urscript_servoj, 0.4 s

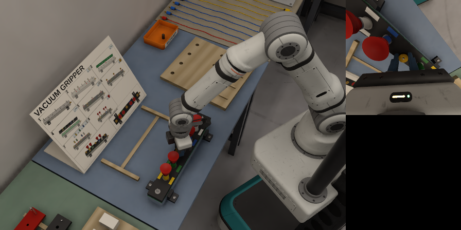R joints -61 30 115 0 34 166, 292 418 78, 1 0 -100, -97 26 0, 25. Torso joints 489. Base. Camera -238 788 1177, 49 -32 -81, -54 -84 0
servoj([-1.0659, 0.5323, 2.0050, -0.0046, 0.5981, 2.9039])
rq_move(198)
set_torso([0.489])
set_base([0.000, 0.000, 0.0000])

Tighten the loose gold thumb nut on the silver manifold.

servoj([-1.0663, 0.5310, 2.0083, -0.0061, 0.5960, 2.9082])
rq_move(163)
set_base([0.000, 0.000, 0.0002])
